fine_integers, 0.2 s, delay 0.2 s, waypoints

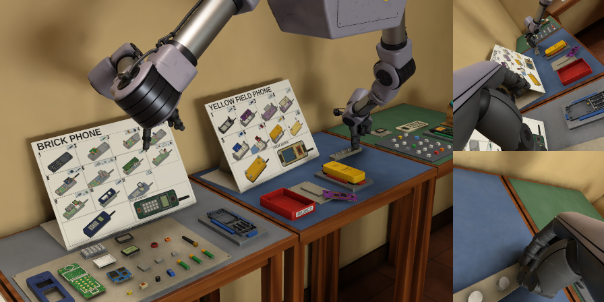R 386 -582 30, 1 0 -100, 58 -81 1, 6, tips 15 35 124, 21 56 125, 5 55 125, -12 43 56, -28 40 51. L 320 281 293, 0 -17 -98, -18 97 -17, 96, tips 15 12 123, 26 -105 124, 5 -106 125, -16 -106 122, -40 -102 103. Base. Camera -834 987 767, 73 -58 -36, -63 -78 -3
38558,-58153,3013,29857,9622,94,601,1454,3467,12373,2124,5600,12457,500,5538,12489,-1181,4326,5561,-2771,3997,5063,31971,28088,29335,2757,-30998,2692,9600,1504,1204,12307,2592,-10548,12442,500,-10625,12529,-1612,-10634,12168,-3973,-10205,10317,0,0,0

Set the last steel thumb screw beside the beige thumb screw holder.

38454,-58103,2962,29856,9622,88,0,1448,4360,12088,2121,5378,12379,500,4713,12072,-1162,4335,5562,-2750,4005,5056,31968,28091,29335,2757,-30997,2692,9600,1500,1198,12309,2592,-10543,12443,500,-10619,12530,-1612,-10633,12168,-3972,-10202,10319,-27,-19,0
